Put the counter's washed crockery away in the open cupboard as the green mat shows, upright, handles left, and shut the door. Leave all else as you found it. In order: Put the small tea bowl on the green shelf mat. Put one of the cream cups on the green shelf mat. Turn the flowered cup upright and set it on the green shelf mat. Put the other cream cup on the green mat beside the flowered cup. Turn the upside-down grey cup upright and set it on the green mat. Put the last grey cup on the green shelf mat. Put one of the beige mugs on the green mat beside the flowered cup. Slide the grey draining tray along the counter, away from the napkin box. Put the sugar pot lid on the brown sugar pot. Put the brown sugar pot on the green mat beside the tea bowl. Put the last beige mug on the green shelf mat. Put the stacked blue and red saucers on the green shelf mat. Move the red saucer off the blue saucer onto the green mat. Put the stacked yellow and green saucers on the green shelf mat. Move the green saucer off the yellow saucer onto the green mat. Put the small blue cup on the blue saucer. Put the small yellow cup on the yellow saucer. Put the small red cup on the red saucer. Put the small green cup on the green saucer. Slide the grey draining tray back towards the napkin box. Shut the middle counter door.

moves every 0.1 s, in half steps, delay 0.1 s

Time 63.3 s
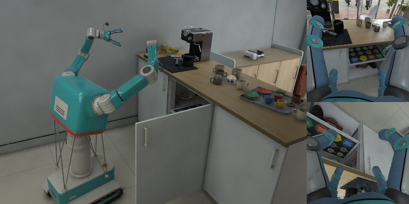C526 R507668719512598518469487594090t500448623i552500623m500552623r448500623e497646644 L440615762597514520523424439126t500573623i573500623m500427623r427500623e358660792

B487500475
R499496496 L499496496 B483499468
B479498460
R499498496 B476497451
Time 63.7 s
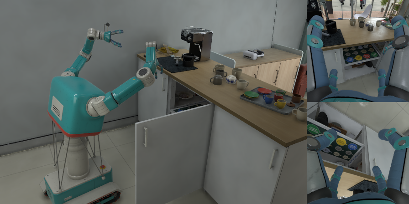C526 R506667706514598517476486596090t500448623i552500623m500552623r448500623e492646633 L442615753598514513519424438126t500573623i573500623m500427623r427500623e363659790

L499498499 B473496440
B469496428
R499496499 L500498497 B466495415
R499496496 B464495404
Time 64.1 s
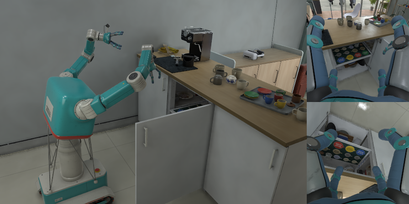C526 R501668682516598515488487598090t500448623i552500623m500552623r448500623e479646614 L444615738599514500511424436126t500573623i573500623m500427623r427500623e369659785

R500498497 B462493399
B460492395
R499496499 L500496497 B458490393
B458488392
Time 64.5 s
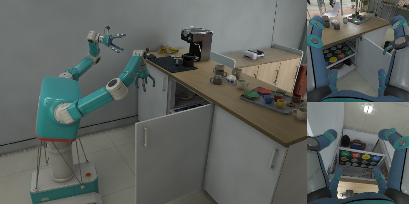C526 R490667645519598511510486599090t500448623i552500623m500552623r448500623e454646584 L447615712597514478496424435126t500573623i573500623m500427623r427500623e384659775

B459485391
R500498500500502500500 L500498500500502500500 B459483391
B460482391
B462479394
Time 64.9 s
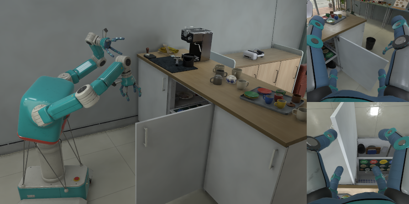C526 R469667609521598507534486593090t500448623i552500623m500552623r448500623e419646558 L443615684588514455480424438126t500573623i573500623m500427623r427500623e397659760

B464477395
B465476397
L499498501 B468473404
B470471409
